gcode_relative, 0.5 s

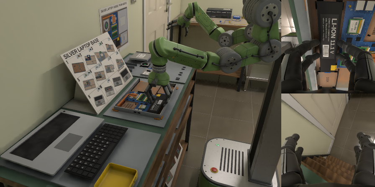R 563 -475 959, 50 -50 -71, -86 -36 -35, 126, tips 18 -74 147, 18 74 147, -18 74 147, -18 -74 147. L 449 380 837, 0 0 -100, 100 0 0, 40, tips 19 28 147, 18 -28 146, -18 -28 146, -18 28 146. Base. Camera 182 1308 1392, 31 -82 -47, -94 -35 -1

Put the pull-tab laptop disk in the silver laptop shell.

T2 G91 G1 X-0.2 Y0.2 Z23.1 A0.0 B0.0 C0.0 S40.8
